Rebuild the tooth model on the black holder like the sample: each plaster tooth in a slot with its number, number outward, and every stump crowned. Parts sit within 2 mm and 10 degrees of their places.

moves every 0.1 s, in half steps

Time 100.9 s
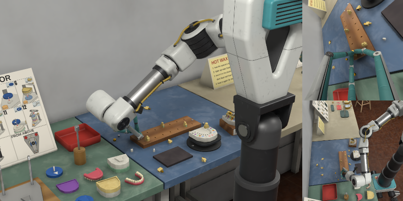C524 R485702637534567566470574441001t500500697i510506699m491500698e538609613

hold
hold
hold
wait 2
Rt500501500i493496497m506501498
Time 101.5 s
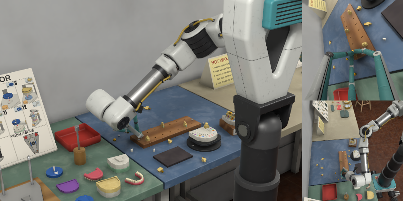C524 R485701637534567566470574441001t500500697i510506699m492500697e538608613

Rt500499500i495497497m504502499
Ri495497498
hold
hold
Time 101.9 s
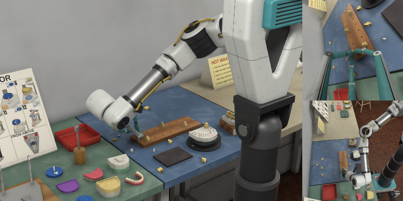C524 R485701637534567566470574441001t500499697i510506699m492500697e538608613

R505488504488500506500t500498501i497499499m502504500
R510476510474500515500
R519470522454502528500t500498501
R526472529439502539500t500500501i496498498m503501499e624452652
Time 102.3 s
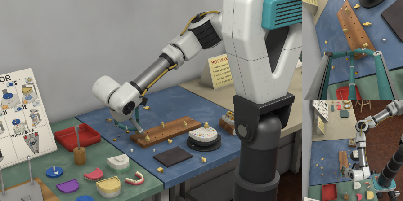C524 R486699638527579554463561430004t500497698i511506699m491503698e544605624

R530476533428502543500t500502500i494497498m505499499e650458650
R522480524445502534500t500503499i493497497m507498498
R510486513467500520500t500503498i492496497m508498498
R501494498487500508500t500503498i491496497m509497497
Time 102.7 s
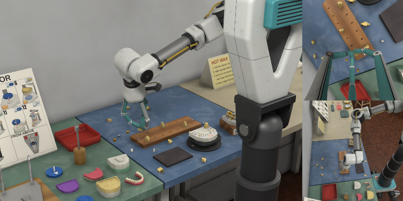C524 R489698640511595529454531417002t500499697i510504698m490503698e564599643

Rt500502499i492497497m508498497
Rt500498501i498500499m503501499
hold
R501498498
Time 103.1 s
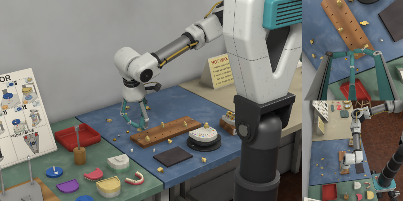C524 R488698640511595529454530417003t500498698i510504698m490504698e564599643

R501498498t500502499i494498498m506498498
Rt500504498i491496497m509496497
R503496502492500504500
R508496509480500513500t500499500i497500499m504500499
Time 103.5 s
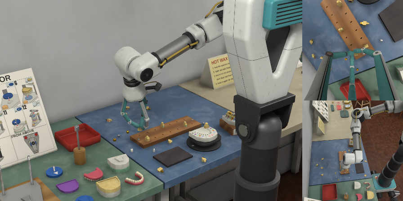C524 R489698640510596527454528416002t500499697i510504698m490503698e565599643

R518496519460502523500t500498502i498501500m503501500
R528496529442502534500t500498501
R533496537428502543500t500501499i495499498m506499498
R533498540420502547500t500505498i491496497m509496497
